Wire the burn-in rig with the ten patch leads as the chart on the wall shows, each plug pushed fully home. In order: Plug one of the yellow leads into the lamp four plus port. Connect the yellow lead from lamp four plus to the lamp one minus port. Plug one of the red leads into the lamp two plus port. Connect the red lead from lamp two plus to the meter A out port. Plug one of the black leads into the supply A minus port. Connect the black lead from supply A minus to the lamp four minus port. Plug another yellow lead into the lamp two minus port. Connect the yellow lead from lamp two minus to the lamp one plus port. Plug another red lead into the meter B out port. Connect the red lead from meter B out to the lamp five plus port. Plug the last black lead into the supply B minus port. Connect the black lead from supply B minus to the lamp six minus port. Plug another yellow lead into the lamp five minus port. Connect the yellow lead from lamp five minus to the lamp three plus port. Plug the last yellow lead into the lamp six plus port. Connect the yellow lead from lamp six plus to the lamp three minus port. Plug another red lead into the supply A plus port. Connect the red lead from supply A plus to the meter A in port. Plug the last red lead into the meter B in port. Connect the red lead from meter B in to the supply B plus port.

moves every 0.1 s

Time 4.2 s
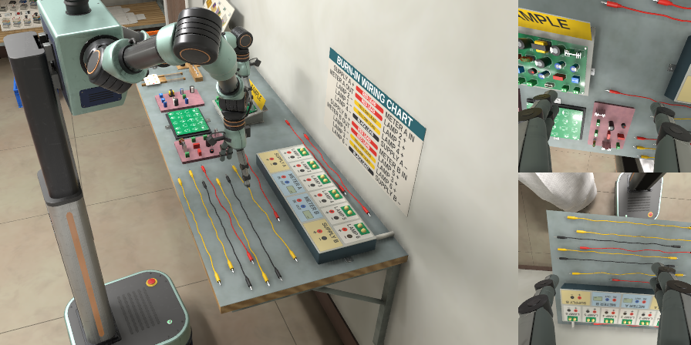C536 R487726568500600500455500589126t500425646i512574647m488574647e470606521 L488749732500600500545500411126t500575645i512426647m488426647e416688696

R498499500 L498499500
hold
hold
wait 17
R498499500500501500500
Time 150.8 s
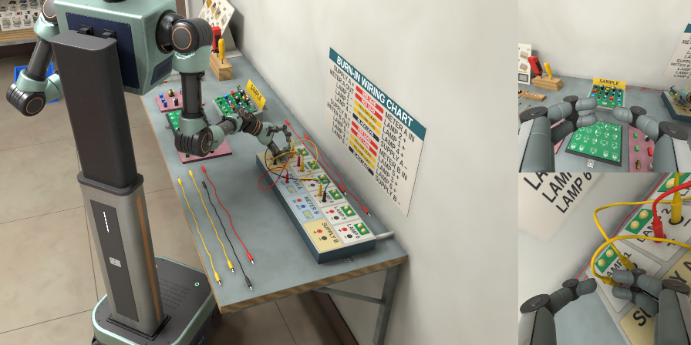C536 R534778679581557514477553418018t500482630i512517630m488517631e453722602 L407717736582533546549500413018t500518630i512483630m488483630e308710649

R498499499
hold
R496498499
R494495498
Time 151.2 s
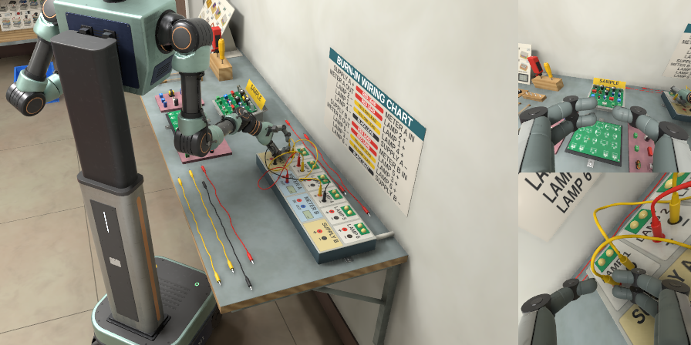C536 R533778678581557514477553418018t500482630i512517630m488517631e452722601 L407717736582533546549500413018t500518630i512483630m488483630e308710649

R489485498
R484474498
R480461499501501502500
R476455500503502505500
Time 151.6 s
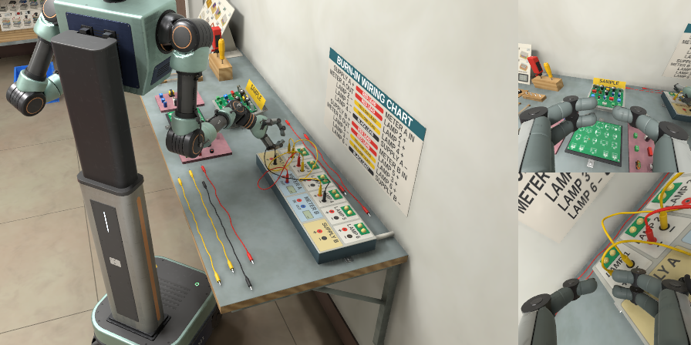C536 R527768678580558514476553419018t500482630i512517630m488517631e445721599 L407717736582533546549500413018t500518630i512483630m488483630e308710649

R467463498510506516500
R458480495516511526500
R454494493518514531500
R452502491518515533500
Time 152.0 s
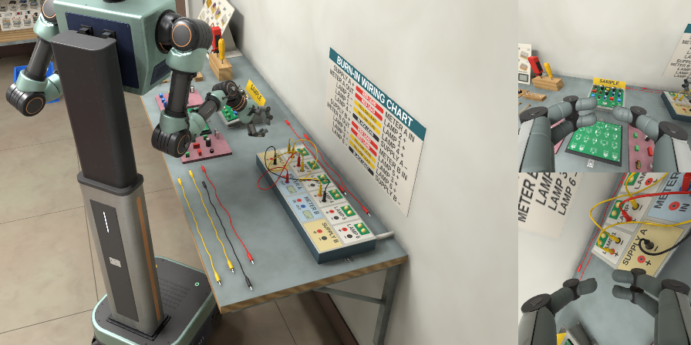C536 R510758677561577518449555435018t500482630i512517630m488517631e436719597 L407717736583533546549500413018t500518630i512483630m488483630e308710649

R450507490518516533500
R447510489518517534500
R446513488517517533500
R444515487516517534500
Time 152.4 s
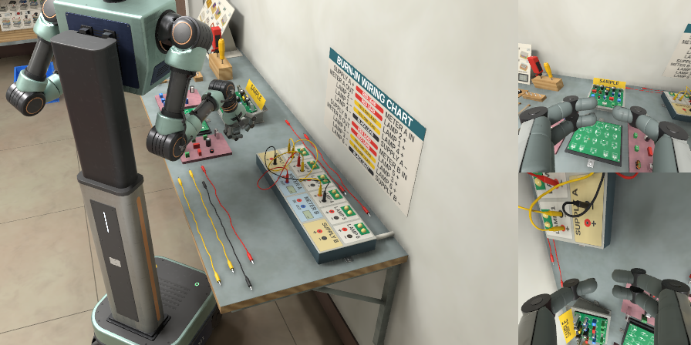C536 R487762673526592530414536463018t500482630i512517630m488517631e434715586 L407717736583533546549500413018t500518630i512483630m488483630e308710649

R444518486515517533500
R445521485514518533500
R447528484512518533500
R454532486510516530500
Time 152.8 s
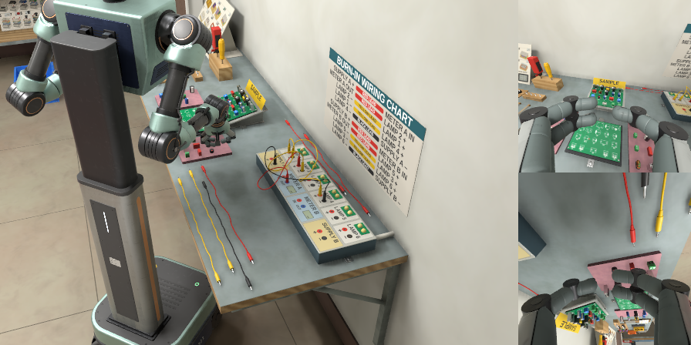C536 R464770668494588546400498491018t500482630i512517630m488517631e433707571 L407717735583533546549500413018t500518630i512483630m488483630e308710649

R465538488507513523500
R476540491505510517500
R488537494502505509500
R496530497
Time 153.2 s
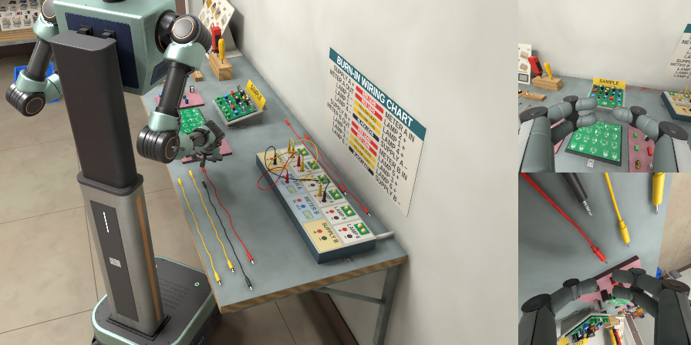C536 R452784665480581555404474504018t500482630i512517630m488517631e433705568 L407717735583533546549500413018t500518630i512483630m488483630e308710649

R500517499500500501500
R500506499
hold
hold
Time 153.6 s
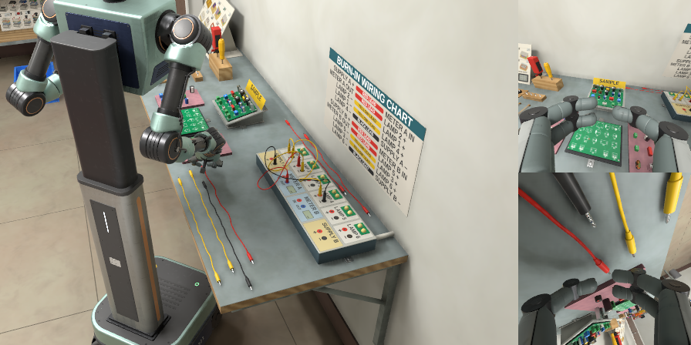C536 R452790665479581555404472504018t500482630i512517630m488517631e434706569 L407717736582533546549500413018t500518630i512483630m488483630e308710649

R502507497
R503515495
R503516496
R501512498
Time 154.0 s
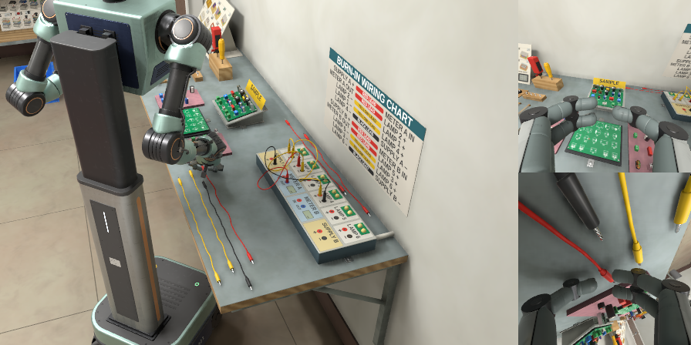C536 R453794663479581555404472504018t500482630i512517630m488517631e436707570 L407717736583533546549500413018t500518630i512483630m488483630e308710649

R500508500
R500506500
hold
Rt500504501i500496501m500495500
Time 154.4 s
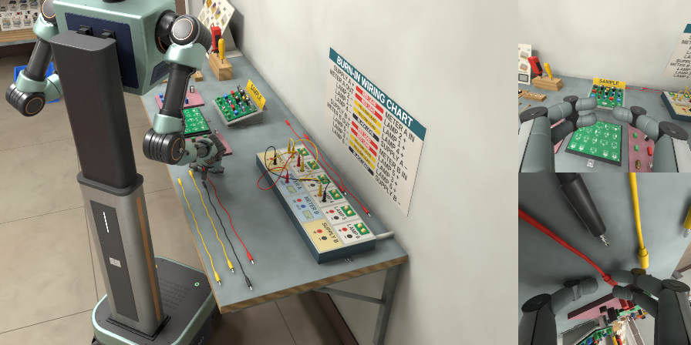C536 R453796663480581555404474504016t500483629i512517630m488517631e436707570 L407717735583533546549500413018t500518630i512483630m488483630e309710649

Rt500504501
Ri500495500m500495500
Rt500504500i500495500m500495500
Rt500504500i500495500m500495500
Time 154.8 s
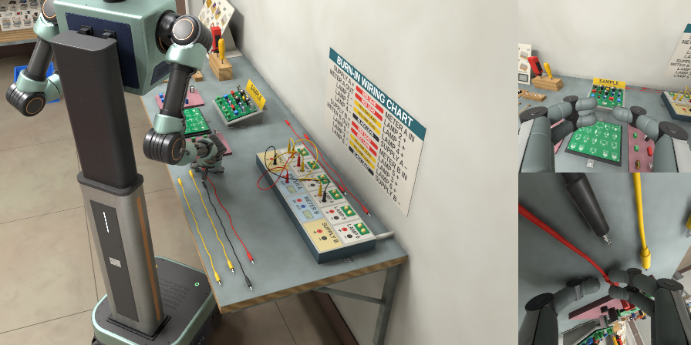C536 R454796663480581555404474504008t500486629i512512631m488511631e436707570 L407717735582533546549500413018t500518630i512483630m488483630e309710649

Rt500504500i500495500m500495500
Rt500504500i500495500m500495500
Rt500504500i500495500m500496500
Rt500504500
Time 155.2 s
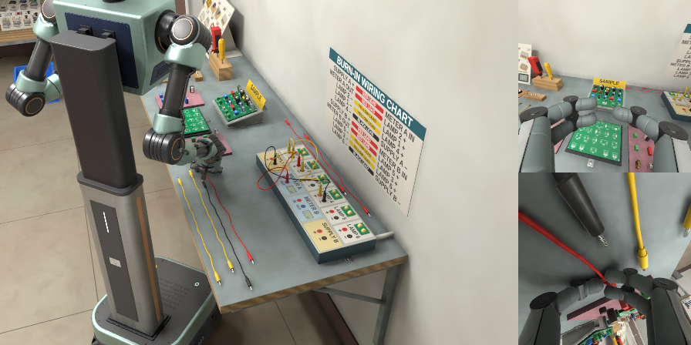C536 R453796663479581555404473504000t500490630i512508630m488506631e436707570 L407717735583533546549500413018t500518630i512483630m488483630e308710649

Rt500502498i500498499m500498498
Rt500508494i500493497m500494496
Rt500513489i500489493m500490492
R500499499t500514489i500487493m500490493
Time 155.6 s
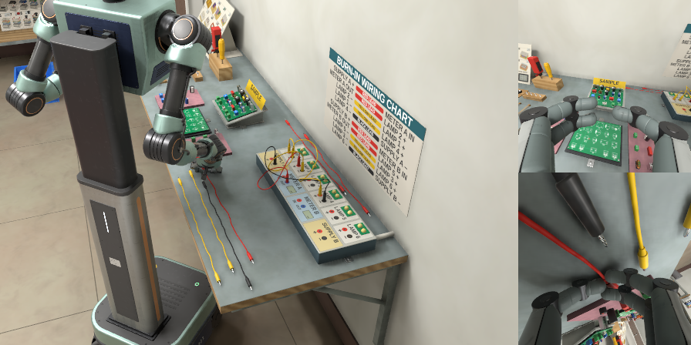C536 R453796663479581555404472504000t500493628i512509629m488502628e436707570 L407717735583533546549500413018t500518630i512483630m488483630e308710649

R500494499t500512491i500486493m500491495
R501486499t500510493i500488495m500493497
R500480500t500508495i500491497m500496499
R500478500t500505497i500494498m500499500
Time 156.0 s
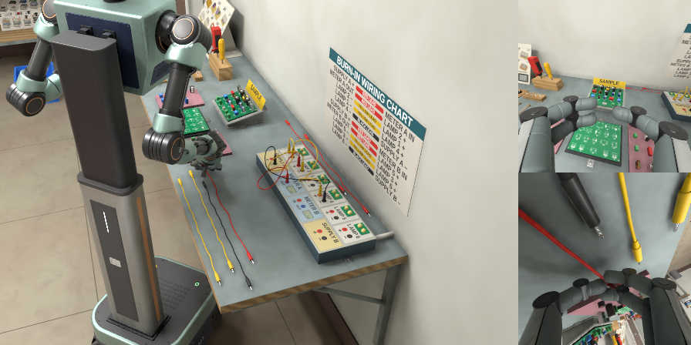C536 R453793663479581555404472504000t500494628i512507629m488499628e436706568 L407717736582533546549500413018t500518630i512483630m488483630e308710649

R500480500i500493498
R500485500m500498499
R500493500
hold
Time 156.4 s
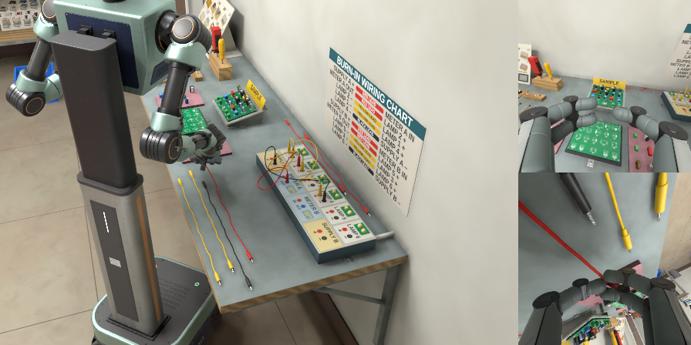C536 R453786663479581555404472504000t500493629i512507630m488500629e435704566 L407717735583533546549500413018t500518630i512483630m488483630e308710649

hold
hold
hold
R500500501
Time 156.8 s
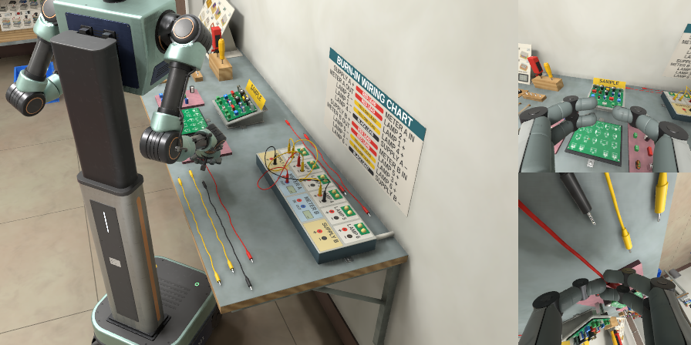C536 R453786663479581555404472504000t500493629i512507631m488500629e435704566 L407717736582533546549500413018t500518630i512483630m488483630e308710649

hold
hold
hold
hold
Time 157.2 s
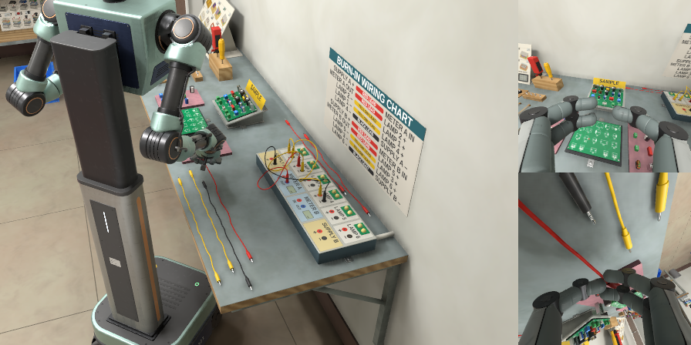C536 R453786663479581555404472504000t500493629i512507631m488500629e435704567 L407717736582533546549500413018t500518630i512483630m488483630e308710649

R503487500
R508474499
R518465497497497498500
R529464495493494497500
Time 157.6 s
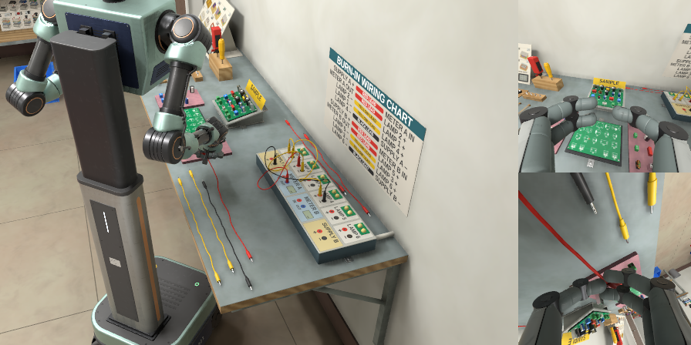C536 R455779663479581554404473504000t500493629i512507631m488500629e440702563 L407717736583533546549500413018t500518630i512483630m488483630e308710649

R540465494486490494500t500507495i500492496m500496498
R546471491480486491500t500509494i500491495m500495497
R550475488478484488500t500510493i500490494m500494496
R551478484478482486500t500512492i500489493m500493496
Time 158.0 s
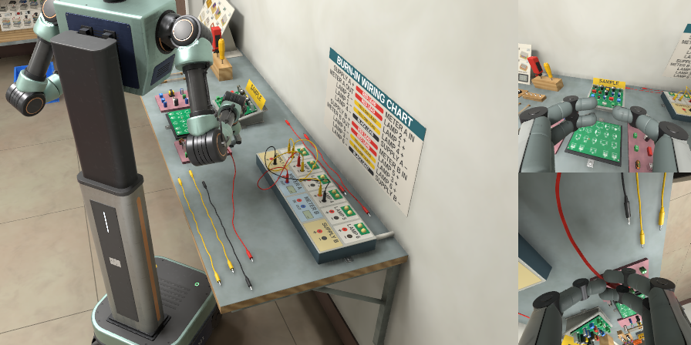C536 R472766659481593532402482493000t500493629i512507631m488500628e471704564 L407717735583533546549500413018t500518630i512483630m488483630e308710649

R549481480479482484500t500513491i500487493m500492495
R548482477480482482500t500514489i500486491m500491494
R546484474483483480500t500514489
R545486471484485479500
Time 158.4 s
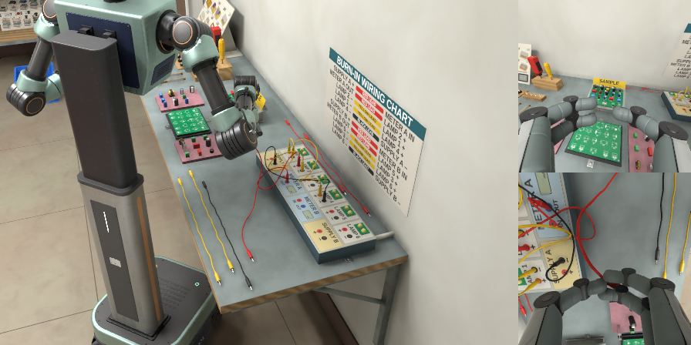C536 R495757649504600499405503468000t500494629i512507630m488498628e489701570 L407717736582533546549500413018t500518630i512483630m488483630e308710649

R543489467486487477500
R542490465488489475500
R540491462489491473500
R539492460490493472500
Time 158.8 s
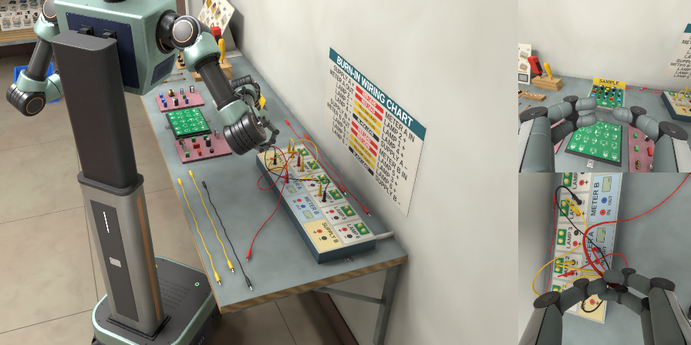C536 R514753634538591484417526451000t500494629i512507630m488498628e494693564 L407717736582533546549500413018t500518630i512483630m488483630e308710649

R538495457490496470500
R537498455491498469500
R534502454491501469500
R532506453491502470500
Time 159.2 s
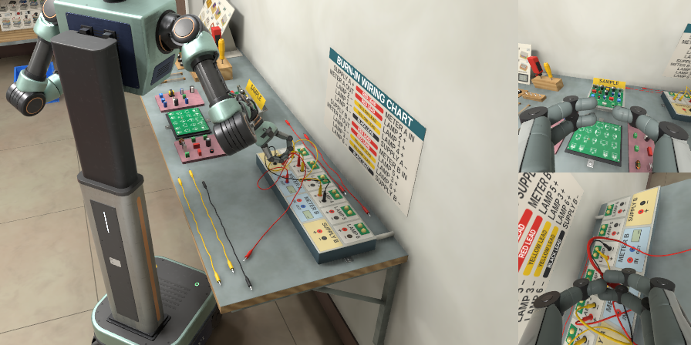C536 R529751619569569477433548444000t500494629i512507630m488498628e485689555 L407717735582533546549500413018t500518630i512483630m488483630e308710649

R528515454492503473500
R525524457493503478500
R518532465495502486500
R510535477
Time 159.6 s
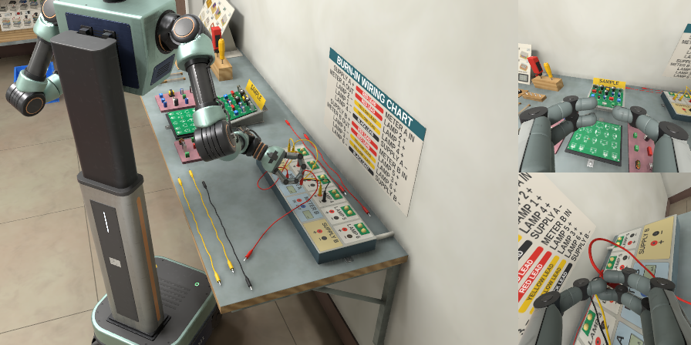C536 R541759599587537467451563440000t500494629i512507630m488498628e473693554 L407717735582533546549500413018t500518630i512483630m488483630e308710649

R504533487
R501526494
R500515498
Rt500512492i500488494m500494496
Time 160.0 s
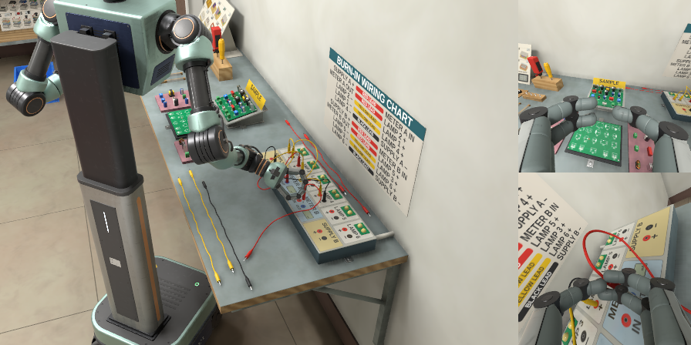C536 R543769596587536467452563440000t500494629i512507630m488498628e469699558 L407717735582533546549500413018t500518630i512483630m488483630e308710649

Rt500508495i500491496m500497499
Rt500507496i500492497m500498499
hold
Ri500492496
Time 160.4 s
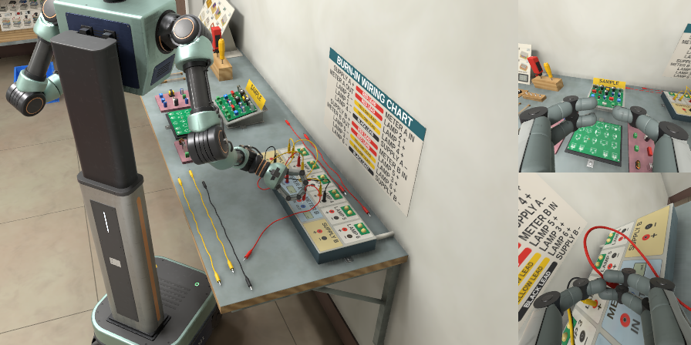C536 R543770595587536467451563440000t500493630i512507631m488499629e469699558 L407717735582533546549500413018t500518630i512483630m488483630e308710649

hold
hold
hold
hold
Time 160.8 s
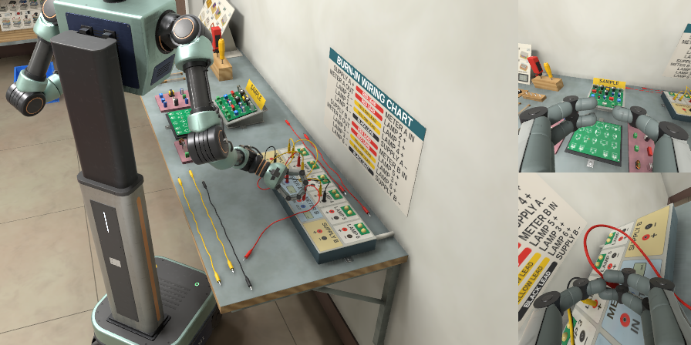C536 R543770596587536467451563440000t500493630i512507631m488499629e469699558 L407717735582533546549500413018t500518630i512483630m488483630e308710649

hold
R500502502497500498500
R500505504495499496500
R499507504
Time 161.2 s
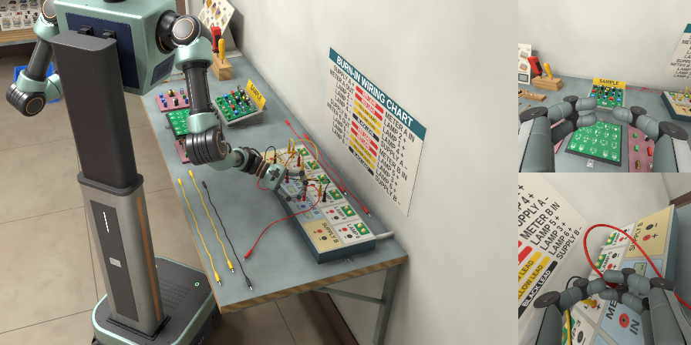C536 R543770596588534466452562438000t500493630i512507631m488499629e467701560 L407717735582533546549500413018t500518630i512483630m488483630e308710649

R499507502
R499506500
R500506500
R500507500
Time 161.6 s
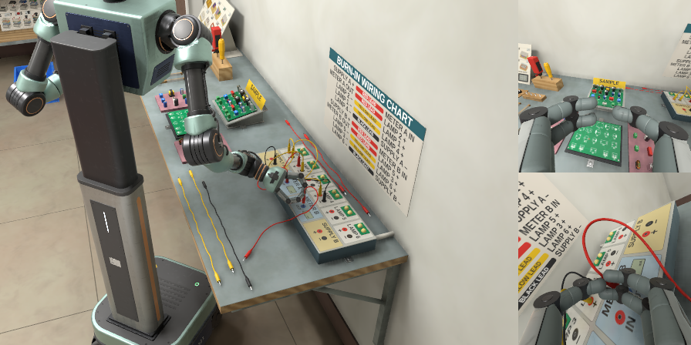C536 R543774597589531466454562437000t500493630i512507631m488499629e465704562 L407717735582533546549500413018t500518630i512483630m488483630e308710649

R500506500
Rt500508494i500491495m500496497
Rt500510493i500490494m500495496
Rt500512492i500489494m500494496
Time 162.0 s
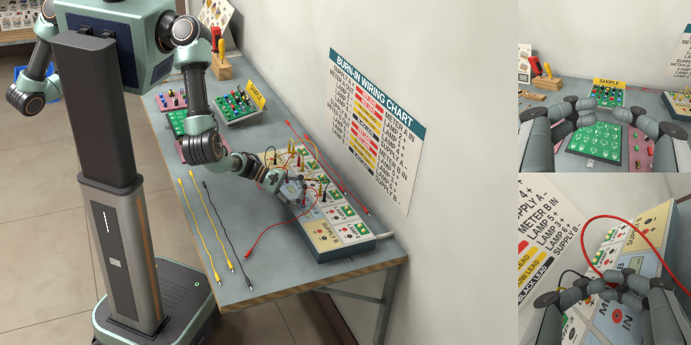C536 R543775597589531466454562436000t500493630i512506631m488499629e464704563 L407717736583533546549500413018t500518630i512483630m488483630e308710649

R500501500t500513491i500488493m500493495
R500501500501500501500t500515488i500486491m500491493
R500501499503501508500t500516488i500485491
R500500499506501516500m500491494
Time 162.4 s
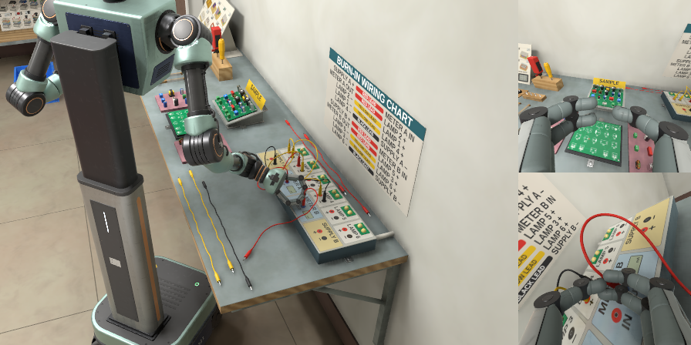C536 R543776597587536467451561438000t500494630i512506631m488498629e466703562 L407717736582533546549500413018t500518630i512483630m488483630e308710649

R499501499507500519500t500514489i500486491m500492494
R498502500507499519500t500511492i500489494m500495497
R497505499504500513500t500508494i500491495m500497498
R497508499t500510493i500490495m500496497
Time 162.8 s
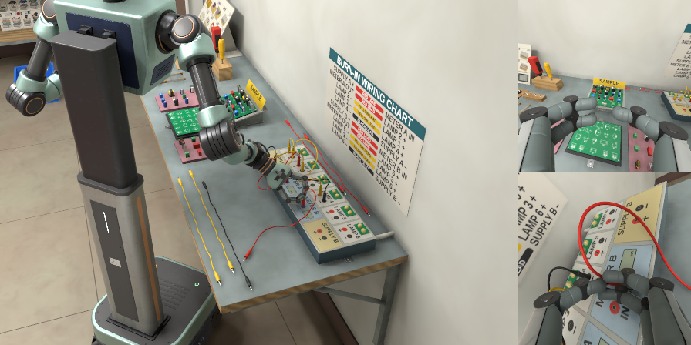C536 R542777597576558471438553442000t500493630i512506631m488498629e478693555 L407717735583533546549500413018t500518630i512483630m488483630e308710649

R497511499t500512492i500489494m500494496
R497512499t500514490i500489493m500493495
R498512499501500501500t500516489i500488493m500492494
R498512499t500517488i500487492
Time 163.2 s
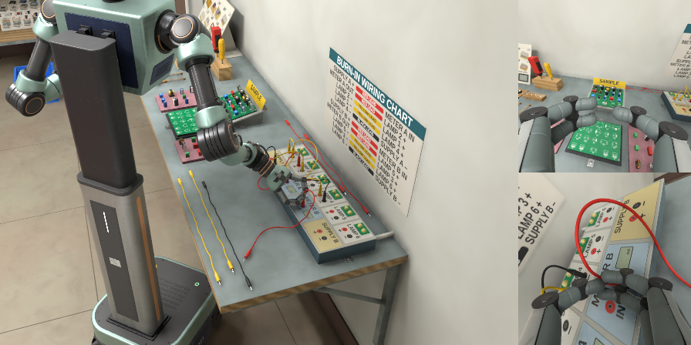C536 R542778597576557471438553442000t500492630i512504630m488497629e476694556 L407717735583533546549500413018t500518630i512483630m488483630e309710649

R498512499t500518488m500492494
hold
hold
R499505499500501501500
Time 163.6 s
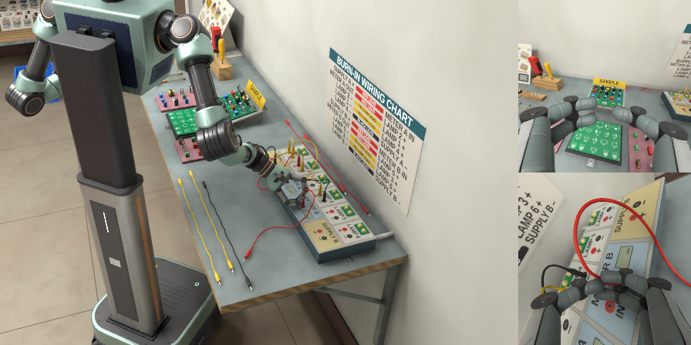C536 R542778597577557471438554442000t500491629i512503630m488496628e476694556 L406717735583533546549500413018t500518630i512483630m488483630e309710649

R500499499500500500500t500518488
R500498500t500512492i500494495m500500497
Rt500500498i500504499m500511501
Rt500490501i500511500m500518502
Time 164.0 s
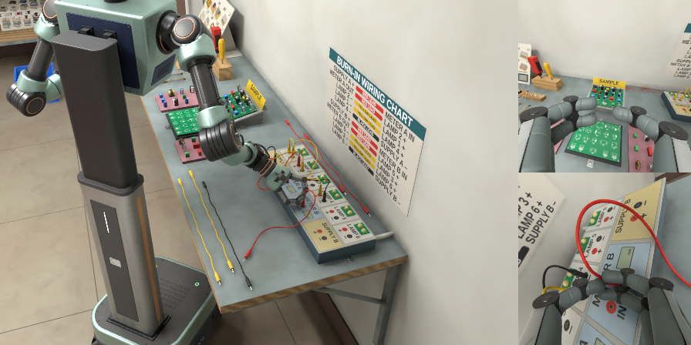C536 R542778597577558472438553442000t500493629i512506630m488499628e477694555 L408717735582533546549500413018t500518630i512483630m488483630e308711649

Rt500488502i500512501m500514502
Rt500488502i500512501m500512502
Rt500496500i500505501
Rt500500499i500501500m500504500
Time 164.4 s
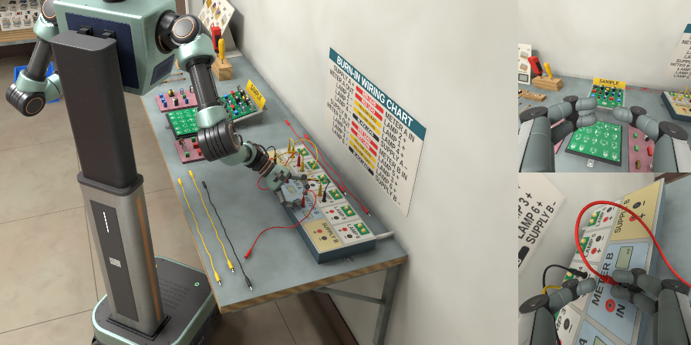C536 R541778597577558472438554442019t500480631i512518631m488515631e476694556 L407717735582533546549500413018t500518630i512483630m488483630e308710649

hold
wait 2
R499499500
hold
R498500500
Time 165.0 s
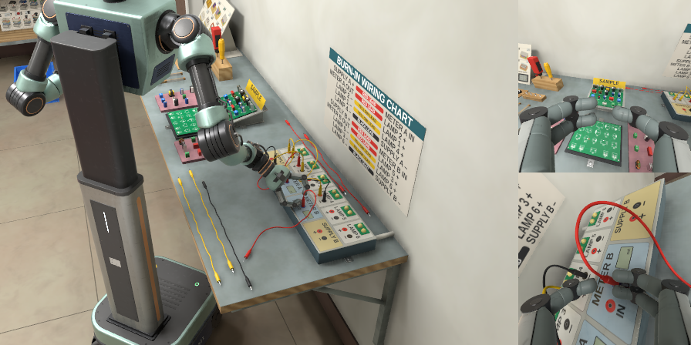C536 R541778597577558472438554442018t500482630i512518631m488517630e476694556 L407717735582533546549500413018t500518630i512483630m488483630e308710649

R498499501
R496498502
R494495502
R489485505
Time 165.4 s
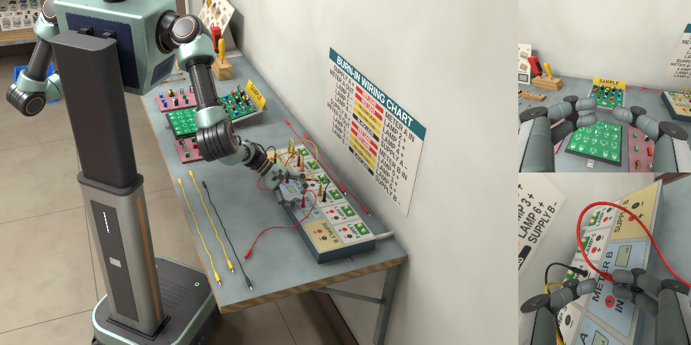C536 R540777597577558472438554442018t500482630i512518631m488517630e475694555 L407717735582533546549500413018t500518630i512483630m488483630e308710649

R486473509
R487461517502501501500
R491456526506504503500
R491465542514510508500
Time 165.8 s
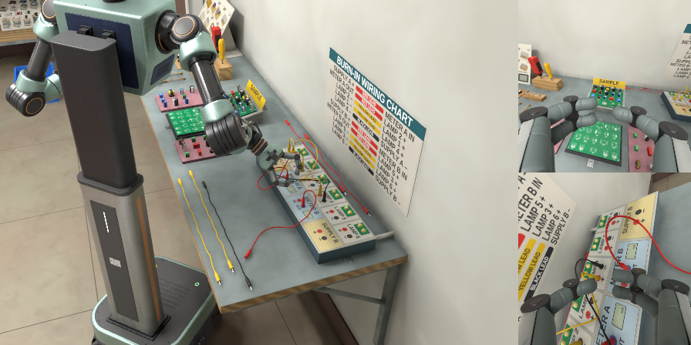C536 R534761606574562473435555448018t500482630i512517631m488517630e482687553 L407717735583533546549500413018t500518630i512483630m488483630e308710649

R489481553522517512500
R486490560526524515500
R484493561525528516500
R482494561523531516500
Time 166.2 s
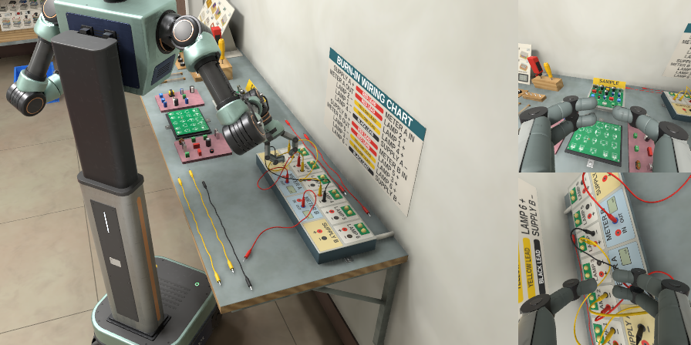C536 R528757631550584477414550494018t500482630i512517631m488517630e493693564 L407717736582533546549500413018t500518630i512483630m488483630e309710649

R481495558521533515500
R480494554519535514500
R480493551518535514500
R480491547516535513500
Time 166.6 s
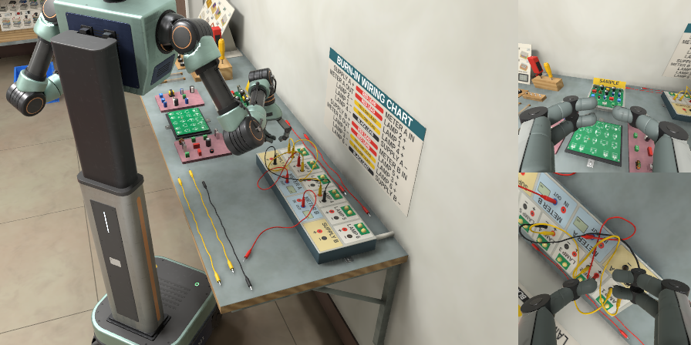C536 R521755651525595483415530543018t500482630i512517631m488517630e493707583 L407717736582533546549500413018t500518630i512483630m488483630e309710649

R479490544514536512500
R478488541514536512500
R477487540514537512500
R478486536513538512500
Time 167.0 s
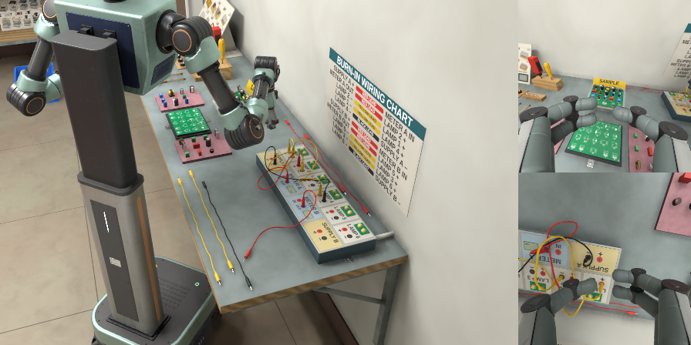C536 R511751669502600496447504584018t500482630i512517631m488517630e493712597 L407717736582533546549500413018t500518630i512483630m488483630e309710649

R478485534513537513500
R477483532514537514500
R476482530514537515500
R477481526514536516500
